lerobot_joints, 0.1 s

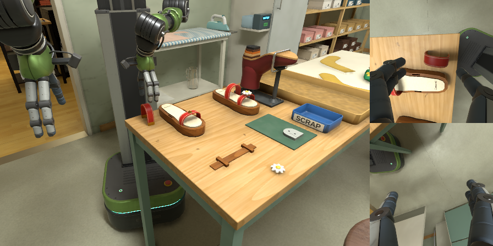R joints -5 56 19 4 -115 5, 662 -164 212, 0 0 -100, 100 0 0, 126, tips 0 -75 146, 12 74 147, -12 74 147. L joints -24 -6 99 25 -112 45, 368 56 111, 18 -3 -98, -94 -30 -16, 96, tips 0 57 145, 12 -56 146, -12 -56 147. Torso joints 799. Base. Camera 1189 25 455, -85 17 -50, 21 98 -1
{"right_j1.pos": -5.0, "right_j2.pos": 55.9, "right_j3.pos": 19.0, "right_j4.pos": 3.5, "right_j5.pos": -114.8, "right_j6.pos": 5.3, "right_grip.pos": 100, "right_thumb_x.pos": 0.0, "right_thumb_y.pos": -74.8, "right_thumb_z.pos": 145.6, "right_index_x.pos": 11.5, "right_index_y.pos": 73.6, "right_index_z.pos": 146.7, "right_middle_x.pos": -11.5, "right_middle_y.pos": 73.6, "right_middle_z.pos": 146.7, "left_j1.pos": -23.6, "left_j2.pos": -6.2, "left_j3.pos": 99.0, "left_j4.pos": 24.7, "left_j5.pos": -112.3, "left_j6.pos": 44.7, "left_grip.pos": 76, "left_thumb_x.pos": 0.0, "left_thumb_y.pos": 57.1, "left_thumb_z.pos": 145.3, "left_index_x.pos": 11.5, "left_index_y.pos": -56.1, "left_index_z.pos": 146.4, "left_middle_x.pos": -11.5, "left_middle_y.pos": -56.4, "left_middle_z.pos": 146.6, "t1.pos": 799.0, "forward.pos": 0.0, "left.pos": 0.0, "turn_left.pos": 0.0}

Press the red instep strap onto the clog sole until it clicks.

{"right_j1.pos": -5.0, "right_j2.pos": 55.8, "right_j3.pos": 19.4, "right_j4.pos": 3.5, "right_j5.pos": -115.0, "right_j6.pos": 5.4, "right_grip.pos": 100, "right_thumb_x.pos": 0.0, "right_thumb_y.pos": -74.8, "right_thumb_z.pos": 145.6, "right_index_x.pos": 11.5, "right_index_y.pos": 73.6, "right_index_z.pos": 146.8, "right_middle_x.pos": -11.5, "right_middle_y.pos": 73.6, "right_middle_z.pos": 146.8, "left_j1.pos": -23.6, "left_j2.pos": -3.8, "left_j3.pos": 93.8, "left_j4.pos": 27.9, "left_j5.pos": -112.3, "left_j6.pos": 49.3, "left_grip.pos": 76, "left_thumb_x.pos": 0.0, "left_thumb_y.pos": 56.9, "left_thumb_z.pos": 145.4, "left_index_x.pos": 11.5, "left_index_y.pos": -55.9, "left_index_z.pos": 146.2, "left_middle_x.pos": -11.5, "left_middle_y.pos": -56.0, "left_middle_z.pos": 146.6, "t1.pos": 799.0, "forward.pos": 0.0, "left.pos": 0.0, "turn_left.pos": 0.0}
